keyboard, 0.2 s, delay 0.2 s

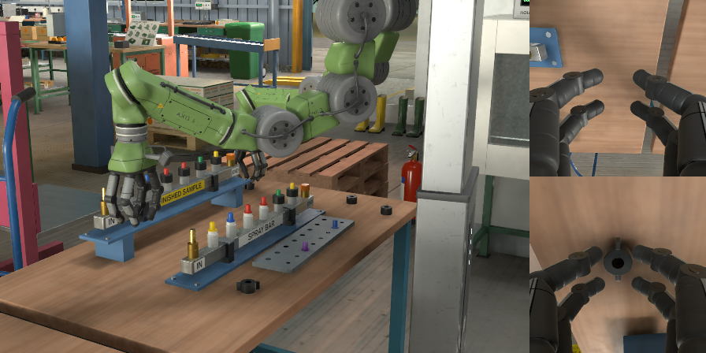R -50 594 2245, -1 100 1, 81 1 -59, 28, tips 18 -22 147, 18 22 147, -18 23 146, -18 -22 147. L -251 429 1331, 0 100 0, -50 0 -87, 28, tips 18 22 147, 18 -22 146, -18 -22 147, -18 22 147. Base. Camera 633, 0 26 97, 100 0 0

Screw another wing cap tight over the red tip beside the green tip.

R> f4 x15 thumb 0 3 0 index 0 -3 0 middle 0 -2 0 ring 0 3 0
